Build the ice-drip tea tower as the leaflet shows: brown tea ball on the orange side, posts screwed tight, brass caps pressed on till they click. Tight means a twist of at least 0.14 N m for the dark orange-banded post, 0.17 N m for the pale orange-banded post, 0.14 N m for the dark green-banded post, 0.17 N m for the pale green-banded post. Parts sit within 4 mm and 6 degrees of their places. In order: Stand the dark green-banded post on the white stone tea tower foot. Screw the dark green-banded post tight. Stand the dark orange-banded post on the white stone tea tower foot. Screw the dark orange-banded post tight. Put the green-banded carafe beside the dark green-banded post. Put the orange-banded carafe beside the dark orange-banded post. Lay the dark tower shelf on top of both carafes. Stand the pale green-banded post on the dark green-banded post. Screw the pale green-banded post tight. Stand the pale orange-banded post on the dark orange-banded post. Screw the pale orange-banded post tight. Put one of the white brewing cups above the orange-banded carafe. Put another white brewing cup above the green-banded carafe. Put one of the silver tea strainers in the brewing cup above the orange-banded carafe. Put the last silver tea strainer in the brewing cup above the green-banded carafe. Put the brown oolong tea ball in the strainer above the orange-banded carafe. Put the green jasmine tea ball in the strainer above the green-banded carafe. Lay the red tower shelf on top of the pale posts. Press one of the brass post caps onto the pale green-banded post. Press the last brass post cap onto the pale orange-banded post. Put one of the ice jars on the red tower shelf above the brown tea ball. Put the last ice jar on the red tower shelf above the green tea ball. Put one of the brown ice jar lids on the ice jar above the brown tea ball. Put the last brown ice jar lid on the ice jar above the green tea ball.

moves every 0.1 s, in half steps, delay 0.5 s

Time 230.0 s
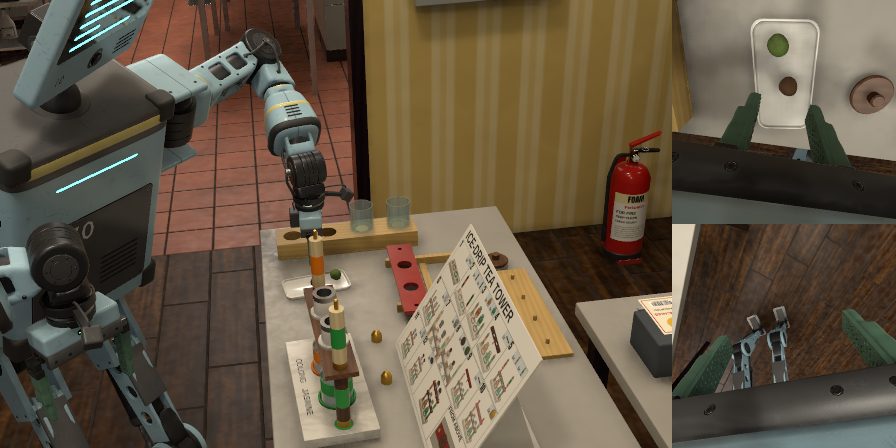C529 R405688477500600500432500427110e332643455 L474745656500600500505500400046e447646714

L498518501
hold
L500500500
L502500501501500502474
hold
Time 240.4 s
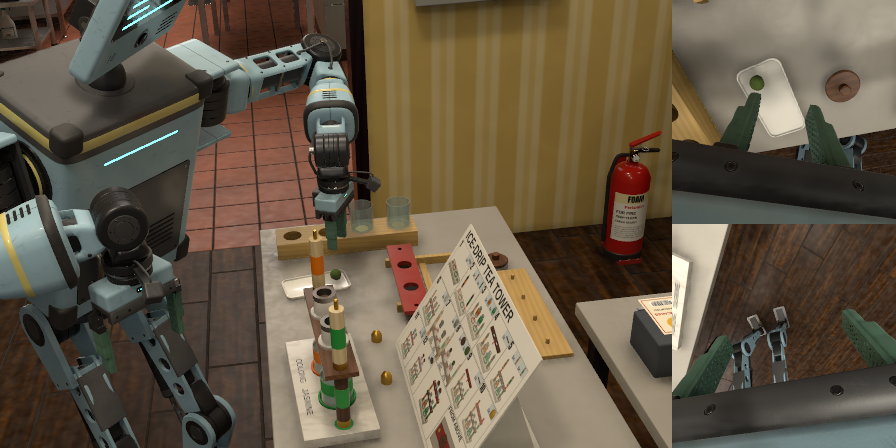C529 R419688501500600500432500427110e346643479 L486735654500600500467500406046e477652726

hold
hold
L499520498
L498540499502500499500
L498554499
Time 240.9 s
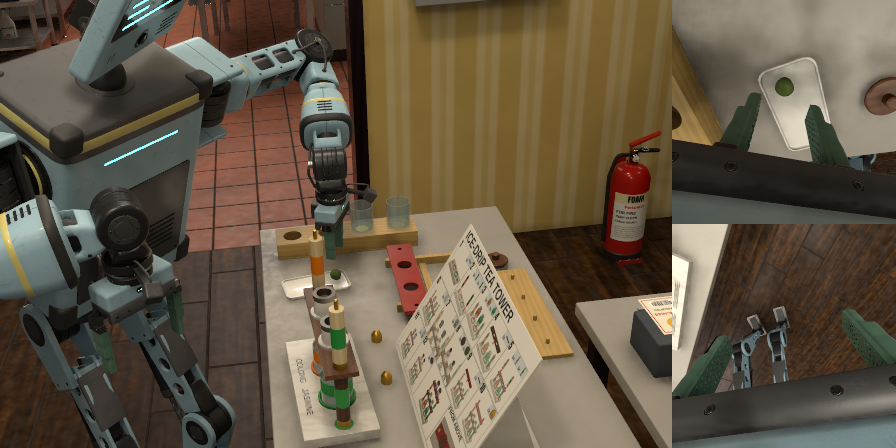C529 R419688501500600500432500427110e346643479 L485744662500600500471499404046e474651729

L499558498
L500550500
L501534502
L500518500
hold
hold
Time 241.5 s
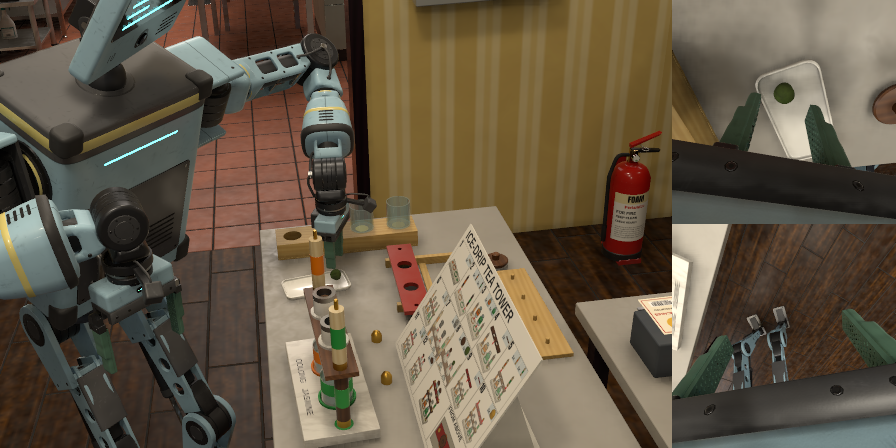C529 R419688501500600500432500427110e346643479 L485753661500600501471500404046e479655724

L501498502500500500475
hold
L500500500
hold
L500500500500500500495
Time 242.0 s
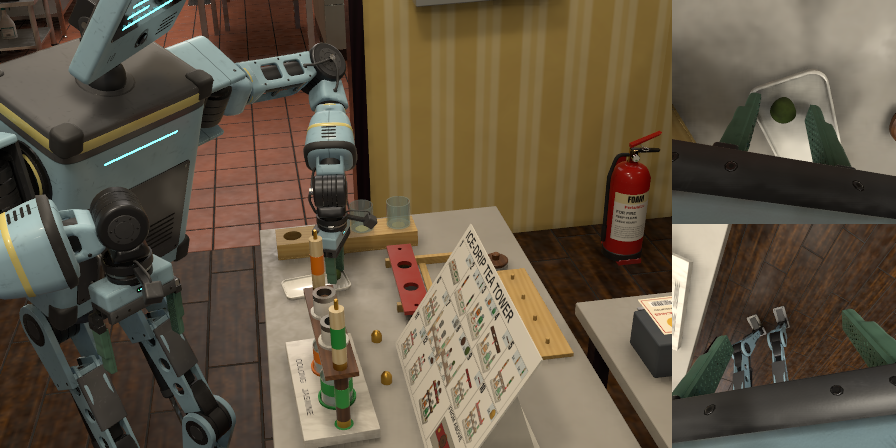C529 R419688501500600500432500427110e346643479 L485760661500600500471500404046e481658722

hold
hold
L501482498
L504460493498500501500
L516442475498502501500
L527434455500504500500
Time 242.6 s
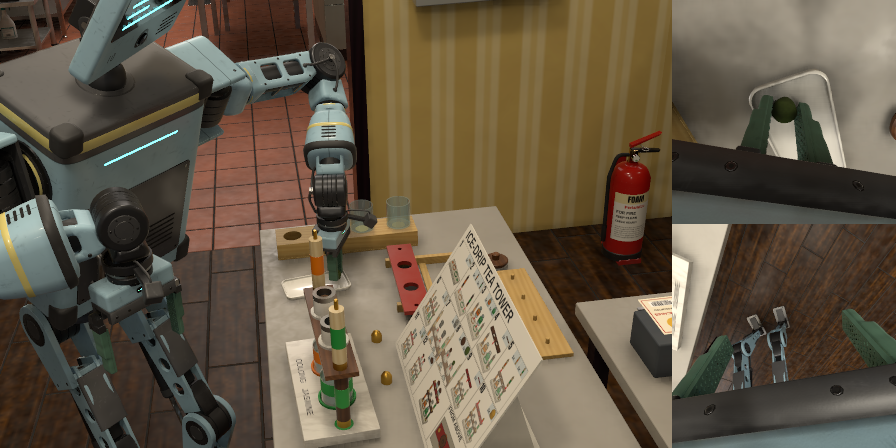C529 R419688501500600500432500427110e346643479 L485760661500600500471500404023e481657723

L537432433500506500500
L543434417500508500500e547502452
L543440411500508500500
L542440405500508500500
L535444403500510500500
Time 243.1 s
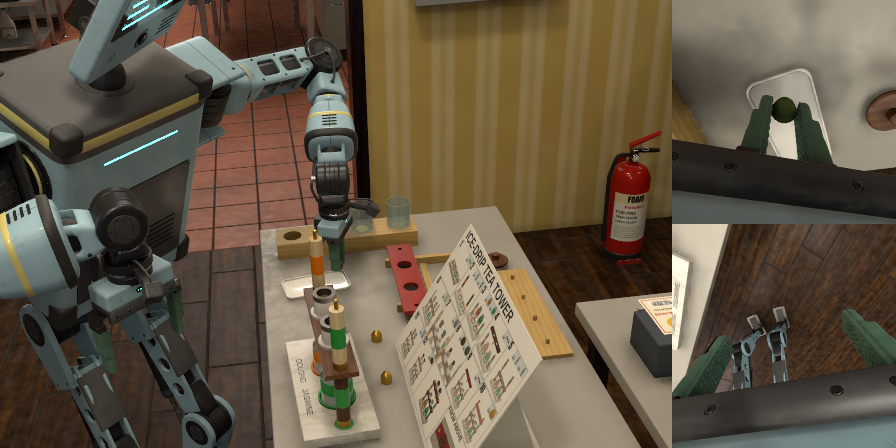C529 R419688501500600500432500427110e346643479 L488748656500600499469499405023e480655723

L530448400500510500500
L521450398500510500500
L515450398500510500500
L510452395499510498500
L503454393499510498500e529482398
